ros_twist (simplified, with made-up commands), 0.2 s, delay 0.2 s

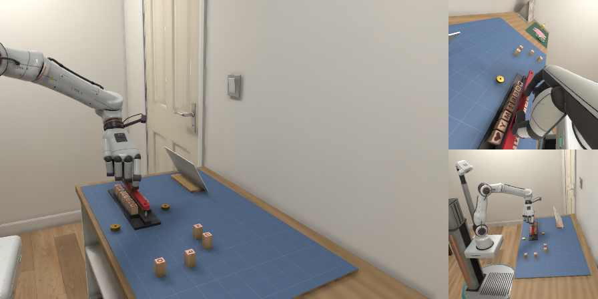R 508 167 77, 1 -2 -100, 10 -99 2, 26, tips 23 34 155, 23 100 157, 9 64 89, -14 60 80, -31 59 72. Base. Camera 344 -891 489, 41 87 -26, 91 -42 3

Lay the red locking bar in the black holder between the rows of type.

twist: {linear: {x: 0.000, y: 0.000, z: -0.025}, angular: {x: -0.07, y: 0.06, z: 0.00}}
gripper: {position: 0.011}
thumb: {thumb_x: 0.000, thumb_y: 0.000, thumb_z: 0.000}
index: {index_x: 0.000, index_y: 0.000, index_z: 0.000}
middle: {middle_x: 0.000, middle_y: 0.000, middle_z: 0.000}
ring: {ring_x: 0.000, ring_y: 0.000, ring_z: 0.000}
little: {little_x: 0.000, little_y: 0.000, little_z: 0.000}
cmd_vel: {linear: {x: 0.000, y: 0.000}, angular: {z: 0.00}}
